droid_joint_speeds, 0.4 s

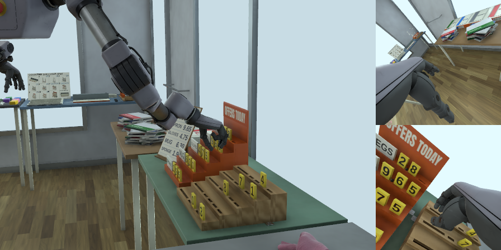R joints -28 37 89 -24 -49 98, 313 -603 177, 13 -20 -97, 48 -84 24, 20, tips 15 29 125, 22 64 125, 5 64 125, -11 40 66, -27 38 59. L joints 24 24 90 24 -77 0, 593 425 346, 0 0 -100, -100 0 0, 96, tips 15 12 123, 26 -105 124, 5 -106 125, -16 -106 122, -40 -102 103. Torso joints 715. Base. Camera -1168 -868 547, 95 24 -19, 24 -97 -2

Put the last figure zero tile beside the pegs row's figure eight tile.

[-0.51, -0.07, -0.06, -0.61, 0.19, 0.75, 0.79, 0.000, 0.000, 0.000, 0.000, 0.000, 0.000, 0.000, 0.000, 0.000, 0.000, 0.000, 0.000, 0.000, 0.000, 0.000, 0.00, 0.00, 0.00, 0.00, 0.00, 0.00, 0.00, 0.000, 0.000, 0.000, 0.000, 0.000, 0.000, 0.000, 0.000, 0.000, 0.000, 0.000, 0.000, 0.000, 0.000, 0.000, 0.000, 0.000, 0.000, 0.000]
